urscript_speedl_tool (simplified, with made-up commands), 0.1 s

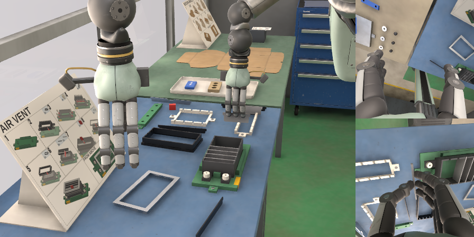R 181 571 1425, -4 99 -14, -27 -15 -95, 0, tips 0 -9 145, 23 7 147, 0 7 146, -23 7 147. L -107 354 756, 0 100 -1, -6 1 100, 126, tips 0 76 145, 23 -74 147, 0 -74 147, -23 -74 147. Base. Camera 679, -1 38 92, 100 2 0

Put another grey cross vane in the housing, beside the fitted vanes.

right: speedl(in_tool([-0.019, 0.220, 0.020, 0.00, 0.00, 0.00]), a=5)
right: rq_move(255)
right: set_thumb([0.000, 0.000, 0.000])
right: set_index([0.000, 0.000, 0.000])
right: set_middle([0.000, 0.000, 0.000])
right: set_ring([0.000, 0.000, 0.000])
left: speedl(in_tool([0.000, 0.000, 0.000, 0.00, 0.00, 0.00]), a=5)
left: rq_move(0)
left: set_thumb([0.000, 0.000, 0.000])
left: set_index([0.000, 0.000, 0.000])
left: set_middle([0.000, 0.000, 0.000])
left: set_ring([0.000, 0.000, 0.000])
set_base([0.000, 0.000, 0.00])
